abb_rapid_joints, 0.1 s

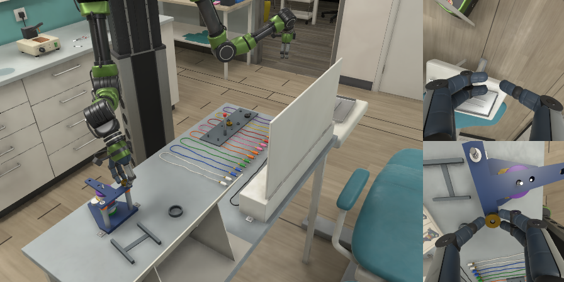R joints 22 13 95 22 -75 146, 576 -377 138, -1 -1 -100, -97 -22 1, 23, tips 0 -23 144, 12 17 146, -12 18 146. L joints 74 13 102 -30 -89 -134, 162 709 181, 0 0 -100, -60 80 -1, 17, tips 0 18 130, 12 -17 131, -12 -16 130. Torso joints 756. Base. Camera 1532 -633 909, -71 44 -55, 55 84 -3
T_ROB_R: MoveAbsJ [21.9,13.3,94.8,22.0,-75.0,145.7], vmax, fine, tool0;
T_ROB_R: g_MoveTo 22.8;
T_ROB_R: Set_thumb [0.0,-22.7,144.5];
T_ROB_R: Set_index [11.5,16.8,145.8];
T_ROB_R: Set_middle [-11.5,17.6,146.5];
T_ROB_L: MoveAbsJ [74.2,13.3,102.2,-30.4,-88.8,-134.2], vmax, fine, tool0;
T_ROB_L: g_MoveTo 17.2;
T_ROB_L: Set_thumb [0.0,17.8,129.7];
T_ROB_L: Set_index [11.5,-17.1,131.3];
T_ROB_L: Set_middle [-11.5,-15.9,130.2];
Set_torso [756.4];
Set_base [0.0,0.0,0.0];

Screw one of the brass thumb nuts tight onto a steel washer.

T_ROB_R: MoveAbsJ [24.8,18.2,87.9,36.8,-90.2,115.7], vmax, fine, tool0;
T_ROB_R: g_MoveTo 25.3;
T_ROB_R: Set_thumb [0.0,-23.3,143.6];
T_ROB_R: Set_index [11.5,18.9,145.2];
T_ROB_R: Set_middle [-11.5,19.4,146.0];
T_ROB_L: MoveAbsJ [74.2,13.3,102.1,-30.4,-88.8,-134.1], vmax, fine, tool0;
T_ROB_L: g_MoveTo 17.1;
T_ROB_L: Set_thumb [0.0,17.3,129.7];
T_ROB_L: Set_index [11.5,-17.6,131.2];
T_ROB_L: Set_middle [-11.5,-16.0,130.2];
Set_base [0.2,0.0,0.0];
